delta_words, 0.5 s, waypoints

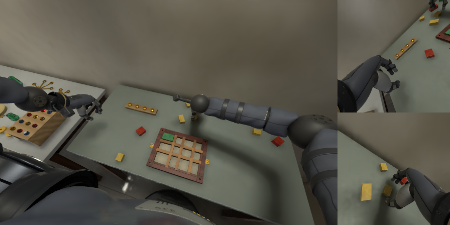R 143 572 428, 0 100 0, 38 0 93, 55, tips 15 12 124, 24 82 126, 6 82 125, -10 41 66, -21 39 60. L -333 470 344, 0 100 0, -44 0 -90, 25, tips 15 -27 125, 24 -67 125, 6 -67 125, -10 -40 66, -21 -39 60. Base. Camera 634, 0 80 60, 100 0 0

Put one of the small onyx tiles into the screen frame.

R right 6 down 11 away 5 tipaway 0 open 1t500499500i500500500m500500500r500500500l500500500 L right 0t500500500i500499500m500500500r500500500l500500500 B500500500
